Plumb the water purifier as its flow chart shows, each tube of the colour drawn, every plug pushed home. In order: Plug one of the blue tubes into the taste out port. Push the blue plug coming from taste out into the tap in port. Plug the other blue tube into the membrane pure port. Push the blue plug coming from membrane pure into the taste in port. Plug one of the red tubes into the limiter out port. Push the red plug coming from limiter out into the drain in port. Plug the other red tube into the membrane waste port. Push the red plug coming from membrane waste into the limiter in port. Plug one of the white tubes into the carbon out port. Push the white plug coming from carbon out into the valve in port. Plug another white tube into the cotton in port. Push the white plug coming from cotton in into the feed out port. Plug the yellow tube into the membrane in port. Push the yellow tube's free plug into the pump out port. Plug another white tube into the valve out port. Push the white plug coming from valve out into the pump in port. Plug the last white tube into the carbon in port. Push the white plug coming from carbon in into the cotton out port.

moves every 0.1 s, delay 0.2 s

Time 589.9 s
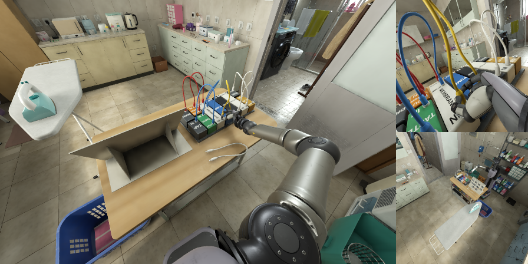C548 R535627401417539539542498591003t515527590i515547593m505538552r492536547e584577301 E472548

Ri500489494
Ri498490494
hold
Rt501510496
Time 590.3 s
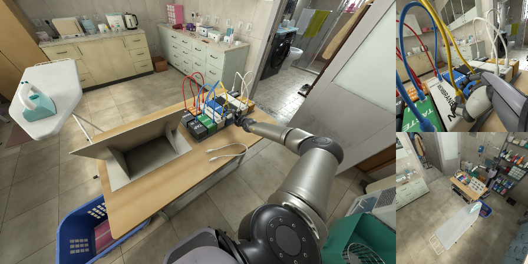C548 R536628401420547537541498591003t515527591i518547593m505538552r492536547e585576301 E472548

hold
hold
R499502499502500499500t501512494i502487492m500500501
R499504499504500498500t502520488i504480485m500500502r500500501
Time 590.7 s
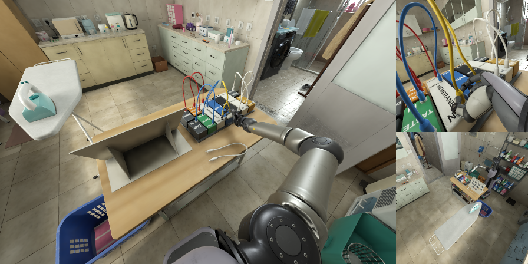C548 R536627401420547537541498591004t515527591i516547593m505538552r492536547e585576301 E472548

R499506499505500497500t504527482i506475478m500500501
R500507498505500497500r499500500
R501507497505500497500m500500499r500500499
R502507497505500497500t503526481i507475477
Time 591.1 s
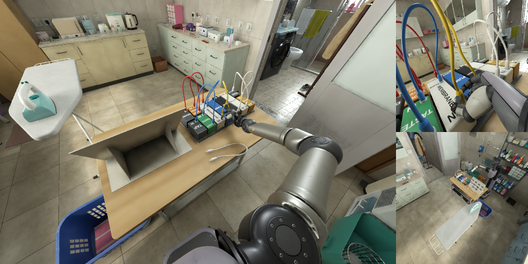C548 R535628401421547539541494591003t515527590i515547593m505538554r492536548e584576301 E472548

R502508497504500497500
R501508498504500498500
R500509498503500498500
R499510499503500498500
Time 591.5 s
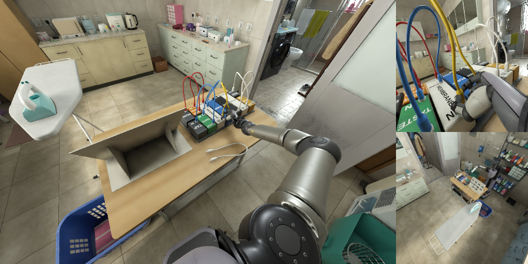C548 R536629401422546542541487590002t517528590i515548593m505538553r492536547e584577301 E472548

R499510499503500498500
R498511498503500498500
R499512498503500497500
R499512497502500497500
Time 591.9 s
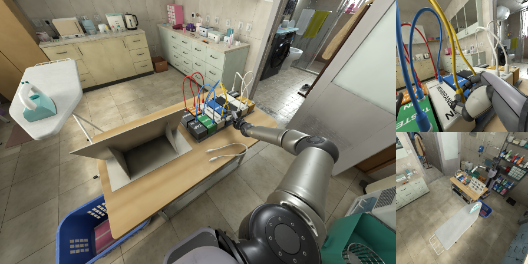C548 R536629401423545544541482590002t518529590i515548593m505538553r492536547e583577303 E472548

R500512497501500498500
R501512498
R501512498500500499500
R500512499
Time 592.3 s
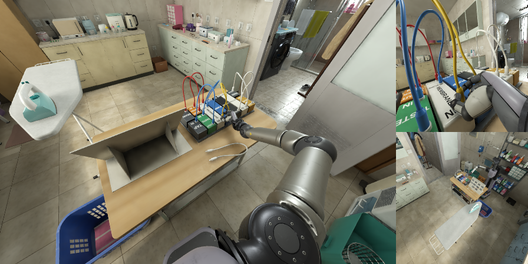C548 R535630401424545547540477589001t520530589i515549592m505538553r492536547e583578303 E472548

R499510498501500499500
R499508497502500498500
R500507496503500498500t499523484
R500507496503500498500
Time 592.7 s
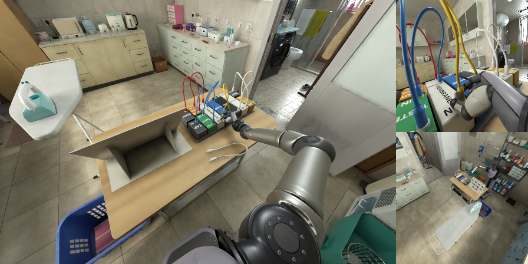C548 R536631401424545547540476588000t521531589i515549592m505538553r492536547e583578303 E472548

hold
hold
hold
R500502498
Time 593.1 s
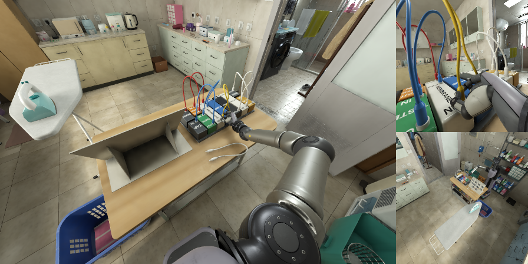C548 R536631401425545549540471587000t521532588i515550593m505538553r492536547e582578303 E472548

R499498499500500500500t499521486i507473479
Rt498515491i505478485m500499502r500500502
R499498499501500500500t496502499i502493494m500500505r500498505
Rt495492501i500505498m500498507r500498506
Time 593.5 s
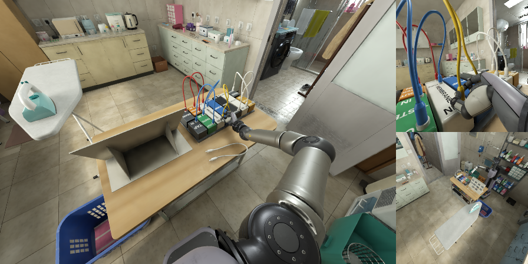C548 R535631400425545549540471587000t521532589i515550593m505538553r492536547e582578303 E472548

Rt494490502i499507498m500499507r500499505
Rt493490502i499506499m500500505r500500504
Rt496495501
Rt499500500i500501500
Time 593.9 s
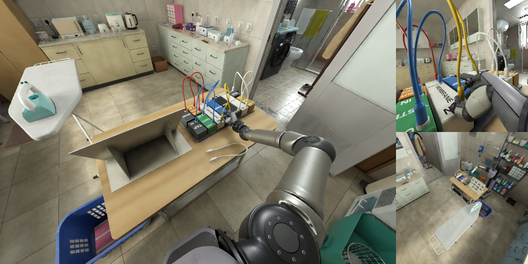C548 R535631400425545549540471587009t516524590i515555591m505536561r492534554e582578302 E472548

Ri500499500
R502497496
R506495491
R513490482
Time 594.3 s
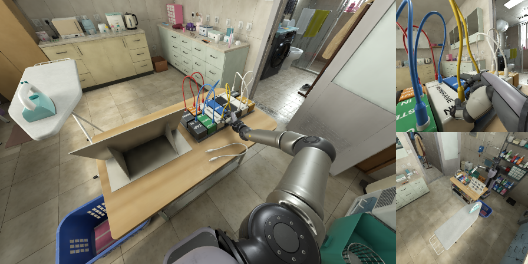C548 R535631400425545549540470587012t514522591i514557591m505537562r492534555e582578302 E472548

R517487476
R517487475
R513489479
R507493487
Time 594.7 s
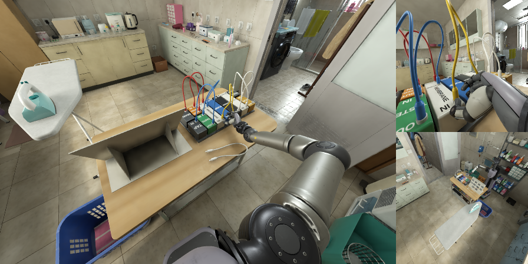C548 R540628395425545550540470587012t514523591i514557591m505537562r492534555e587577297 E472548

hold
R500498498
R499499499
hold
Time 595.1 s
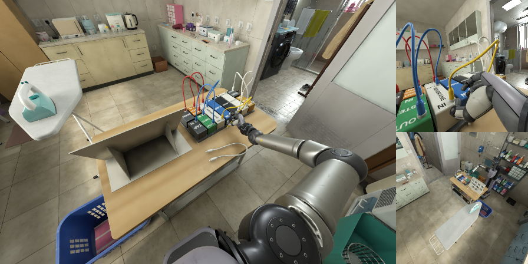C548 R543626391425545549540470587012t514523591i514557591m505537562r492534555e592577291 E472548

hold
hold
hold
hold
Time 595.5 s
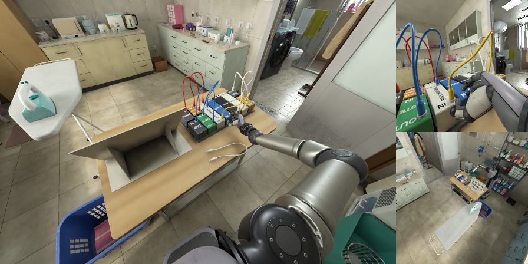C548 R543626390425545549540470587012t514523591i514557591m505537562r492534555e592577291 E472548

hold
hold
hold
hold
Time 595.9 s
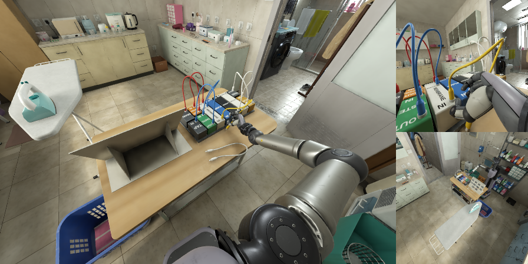C548 R543626390425545549540470587012t514523591i514557591m505537562r492534555e592577291 E472548

hold
hold
hold
hold
